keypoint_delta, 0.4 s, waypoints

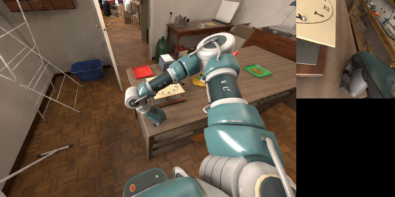R 44 507 261, -1 100 0, 99 1 -17, 5, tips 17 33 106, 18 60 108, 6 45 63, -10 44 56, -22 42 51. Base. Head -20 50. Camera 1353, 0 77 64, 100 0 0

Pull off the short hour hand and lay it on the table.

R501500500488501501509501498t500492500i500509500m500499504r500500502l500499502
